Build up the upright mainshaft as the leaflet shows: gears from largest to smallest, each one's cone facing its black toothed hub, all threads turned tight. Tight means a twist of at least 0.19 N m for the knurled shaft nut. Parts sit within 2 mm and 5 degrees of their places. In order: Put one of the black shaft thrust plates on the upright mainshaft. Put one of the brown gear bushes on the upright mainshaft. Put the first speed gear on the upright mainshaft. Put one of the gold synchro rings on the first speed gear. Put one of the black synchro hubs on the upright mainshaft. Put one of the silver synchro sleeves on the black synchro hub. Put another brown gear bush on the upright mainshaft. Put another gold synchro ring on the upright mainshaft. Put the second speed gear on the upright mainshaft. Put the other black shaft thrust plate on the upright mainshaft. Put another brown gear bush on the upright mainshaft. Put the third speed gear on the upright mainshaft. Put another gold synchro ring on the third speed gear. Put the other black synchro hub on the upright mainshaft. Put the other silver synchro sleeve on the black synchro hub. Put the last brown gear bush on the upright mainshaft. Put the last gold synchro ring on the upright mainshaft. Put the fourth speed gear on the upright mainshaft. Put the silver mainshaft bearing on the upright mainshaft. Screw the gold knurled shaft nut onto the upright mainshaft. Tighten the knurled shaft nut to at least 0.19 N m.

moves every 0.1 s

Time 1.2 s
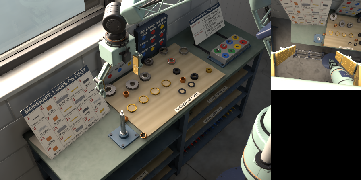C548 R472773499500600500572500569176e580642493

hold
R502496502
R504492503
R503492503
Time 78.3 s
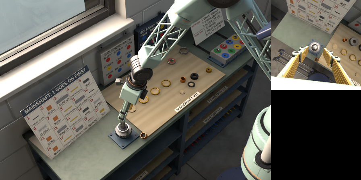C548 R476834511478597511536498593072e560654496

R514519499502482494500
R514521499502481493500
R514520498501481494500
R514520499501481494500
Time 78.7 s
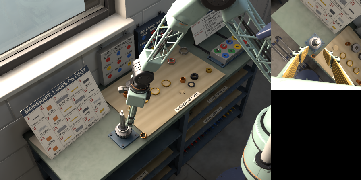C548 R482842510483598508509493599072e556658497

R514520500501481494500
R514519499501481495500
R514520499500481495500
R513520499500481495500
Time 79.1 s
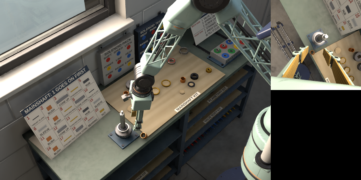C548 R488850510489599506481492598072e551662499

R512520499500481495500
R513520499500481495475
R512521499499481495500
R511521499499482496500
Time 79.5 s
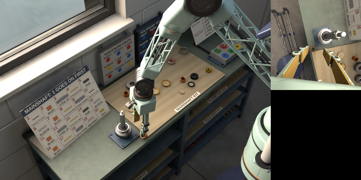C548 R493859509494600503455494589072e546667501

R510521499499482496500
R509520499499483496500
R506516499499486497500
R503512500499490498500
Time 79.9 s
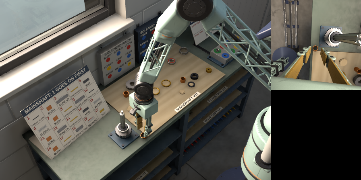C548 R496867509499600501435499576047e540673503

R501505500499495499500
R500502500
hold
R500500500500500500500
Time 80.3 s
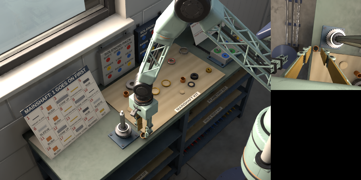C548 R496868509500600500431500573047e539674503

hold
hold
R500509500
R501517500500499500500
R500519500
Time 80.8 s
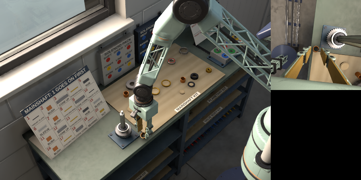C548 R497872509500600500431500572047e536676504

R500512500
hold
R500503500
hold
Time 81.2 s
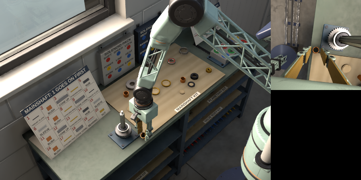C548 R497875509500600500431500572047e534679504

R500500500500500500476
hold
hold
hold
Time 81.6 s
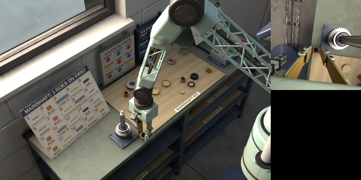C548 R497875509500600500431500572037e534679504

hold
hold
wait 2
R500500500500500500490
hold
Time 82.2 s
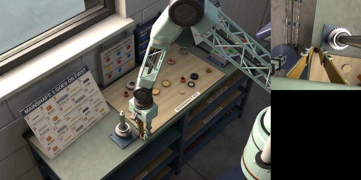C548 R497875509500600500431500572029e534679504

hold
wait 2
R500491500
R499480500
R497465501498498501500
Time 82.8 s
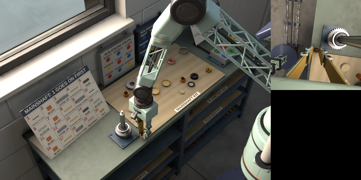C548 R496872509500600500431500572029e536676504

R493457502495495502500
R490454502492492502500
R487458502490490503500
R485459503489489504500
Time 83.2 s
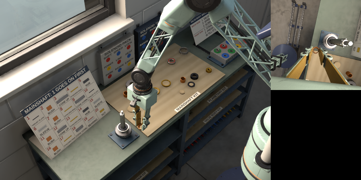C548 R493854510497600492424503565029e548665507

R484455504488488505500
R483451504487487506500
R482452504487486507500
R481452504487487508500
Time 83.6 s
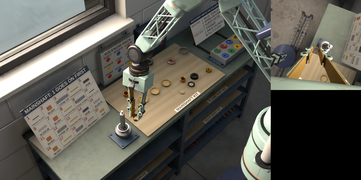C548 R486835511493597475413506549029e559658514

R478453505487487508500
R476464506488488508500
R472481507489490507500
R475498506491493506500
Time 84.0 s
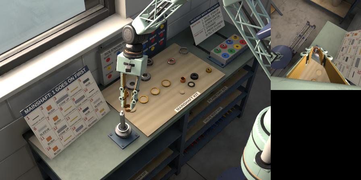C548 R477820513489591460406503533029e562657521

R482507504494495505500
R490509502496497504500
R494506501498499503500
R497504501499500502500
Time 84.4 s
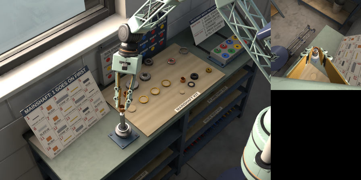C548 R471823515487587453404501528029e557662525

hold
R500501500
hold
hold
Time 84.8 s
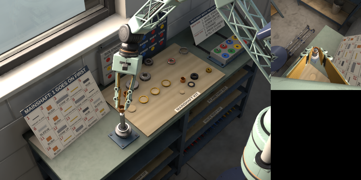C548 R471824515486587453404500528029e557662526

hold
hold
R500502500
R500505500
R500506500
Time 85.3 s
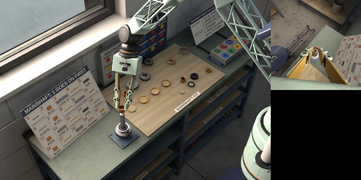C548 R471825515486587453404500528029e556663526

R500506500
R500506500
R500506500
R500506500
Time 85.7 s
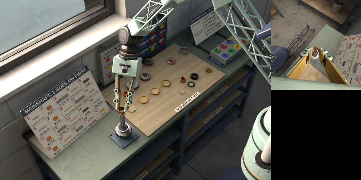C548 R471827515486587453404500528029e555664526

R500506500
R500506500
R500506500
R500505500
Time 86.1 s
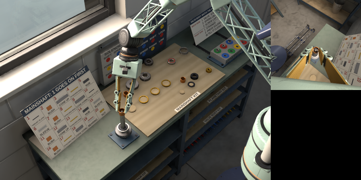C548 R471830515486587453404500528029e554665527

R500506500
R500504500
hold
hold
R500508500
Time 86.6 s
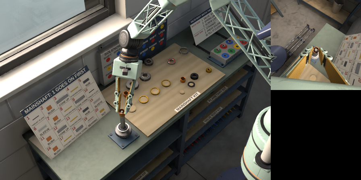C548 R471831515486587453404500528029e553666527

R500518500
R500530500
R500536500
R500539500
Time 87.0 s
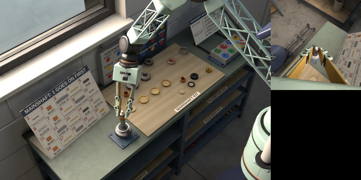C548 R471842515487587453404500528029e547672530

R500538500
R500530500
R500521500
R500513500
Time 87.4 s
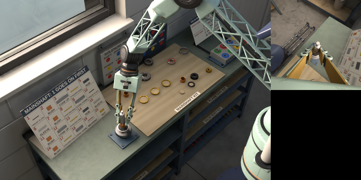C548 R471855515486587453404500528029e540680532

R500508500
hold
R500501500
hold
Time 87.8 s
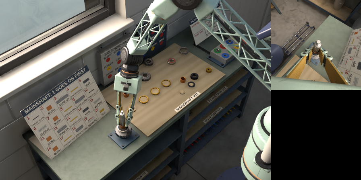C548 R471856515486587453404500528029e539681533

R500501500
R500500500
hold
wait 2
R500500500500500500513
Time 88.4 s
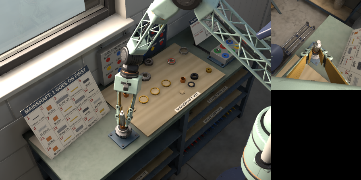C548 R471856515486587453404500528029e539681532

hold
hold
hold
hold
hold
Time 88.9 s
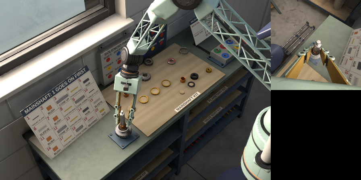C548 R471856515486587453404500528043e539681532

R500490500500500500531
R500478500
R500461500
R500452501
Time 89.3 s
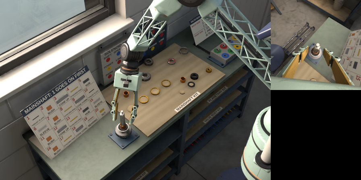C548 R471848515486587453404499528074e544676531

R502451504
R504458508500501499500
R506475514500506495500
R508492517500512492500
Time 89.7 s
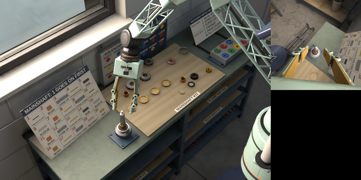C548 R473831518486588455405501532074e554665528

R509505519501515490500
R509509519501517490500
R509511519502517490500
R508512519503517491500
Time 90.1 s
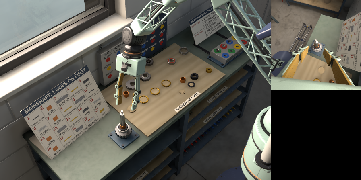C548 R476834526488590459416513553074e555666531

R508512518503517491500
R509512518503517491500
R509513519503518491500
R509512518504518492500
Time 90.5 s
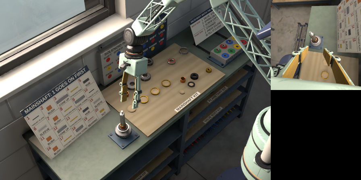C548 R479839533490593464434520572074e554667534

R508511518504518492500
R508511518504517492500
R508512518504518493500
R508512518504518493500
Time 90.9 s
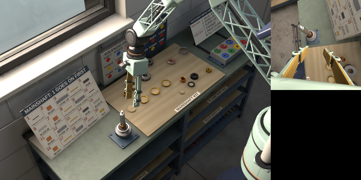C548 R483844541491595471457523587074e554668536

R508511518504518493500
R508512518504518493500
R509511518504518494500
R509512518504518495500
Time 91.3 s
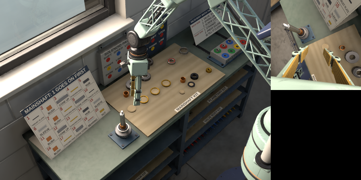C548 R486848548493597477483522596074e553670538

R508512518504519495500
R508512517504519495500
R508512518505518495500
R509511518505518495500
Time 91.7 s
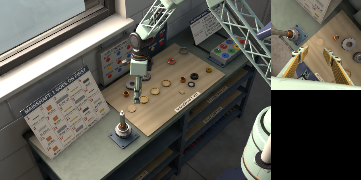C548 R490854556495598483511517598074e552672540

R508511518505519495500
R508512518504519496500
R508513518505519496500
R508513518505519497500
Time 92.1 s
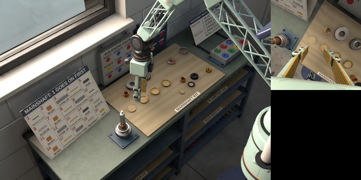C548 R493858563497599489538511592074e551674543

R508513516505519497500
R508514516505518497500
R507515514505518497500
R505516511505517498500
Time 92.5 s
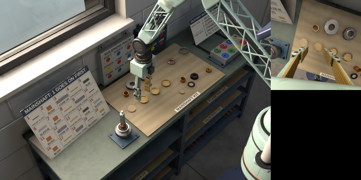C548 R496864570499600496562504579074e549677545

R503514507504513499500
R502510503503508499500
R500505501502504499500
hold
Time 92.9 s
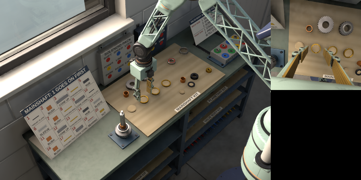C548 R497869572500600499572500569074e546680546

R500500500
hold
hold
hold
R501510500
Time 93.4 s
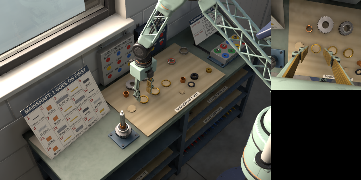C548 R497869572500600500572500569074e546680546

R501519500
R501521501
R500514500
R500506500
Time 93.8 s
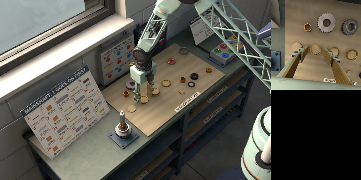C548 R497876572500600500572500569074e543685548

hold
hold
R500500500500500501477
hold
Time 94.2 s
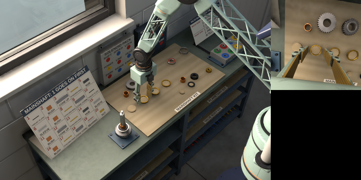C548 R497876572500600500572500569070e542685548

hold
hold
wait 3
R500500500500500499490
hold
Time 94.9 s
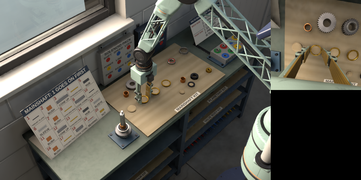C548 R497876572500600500572500569057e542685548

hold
hold
hold
hold
R500490500
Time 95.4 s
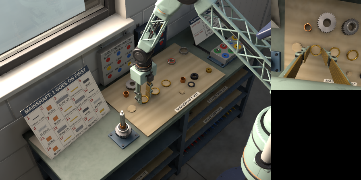C548 R497876572500600500572500569056e542685548

R499478498
R496463489
R491456479
R486455469
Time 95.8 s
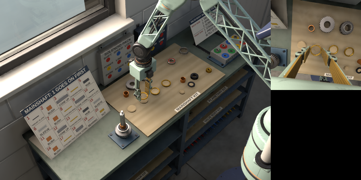C548 R495863568500600500572500569056e548676541

R483459463
R481462459
R481461459499500500500
R481461459
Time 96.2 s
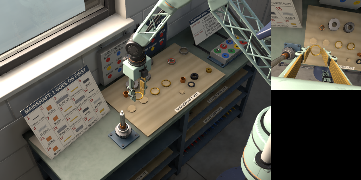C548 R488847552500600501572499569056e552666527

R481461459
R481461459
R481462458
R480468455
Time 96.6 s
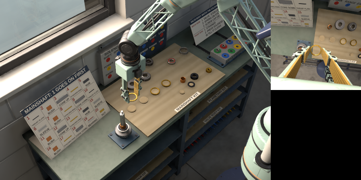C548 R481831535500600501572499569056e558659514

R478477453
R479489456
R482499462
R487506473
